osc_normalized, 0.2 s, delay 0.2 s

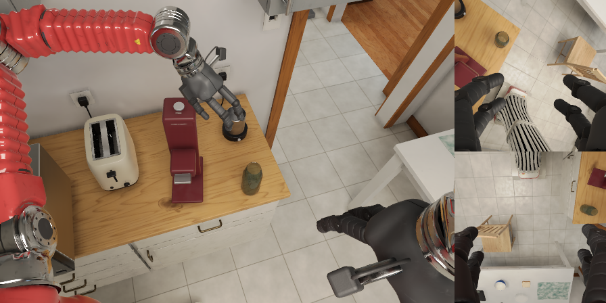R 471 15 1618, 0 0 -100, 0 100 0, 126, tips 18 -74 147, 18 74 147, -18 74 147, -18 -74 147. L 435 459 1396, 36 -20 -91, 44 -83 36, 74, tips 18 49 147, 18 -41 147, -18 -41 147, -18 41 147. Camera 290 5 1986, 18 50 -84, 95 -30 3

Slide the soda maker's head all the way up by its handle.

[0.000, 0.000, 0.000, 0.000, 0.000, 0.000, -1.00, 0.000, 0.000, 0.000, 0.000, 0.000, 0.000, 0.000, 0.000, 0.000, 0.000, 0.000, 0.000, -0.013, -0.019, -0.160, -0.147, -0.030, 0.174, 0.21, 0.000, -0.036, 0.000, 0.000, 0.000, 0.000, 0.000, 0.000, 0.000, 0.000, 0.000, 0.000]
